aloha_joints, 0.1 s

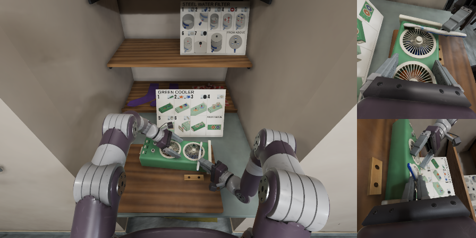R joints 18 34 58 98 -58 -83 89, 443 -113 123, 72 66 -22, 26 4 96, 10. L joints -3 59 14 69 -121 -61 -135, 535 -3 111, -9 -75 -66, -99 11 0, 90. Torso joints 752. Base. Camera 25 0 812, 72 0 -69, 0 -100 0
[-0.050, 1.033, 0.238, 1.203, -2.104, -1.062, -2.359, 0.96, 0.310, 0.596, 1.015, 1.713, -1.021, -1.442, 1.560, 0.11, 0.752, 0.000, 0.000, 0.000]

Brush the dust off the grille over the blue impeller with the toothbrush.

[-0.053, 1.032, 0.246, 1.208, -2.096, -1.046, -2.375, 0.96, 0.337, 0.558, 1.098, 1.800, -1.031, -1.502, 1.447, 0.00, 0.752, 0.000, 0.000, 0.000]
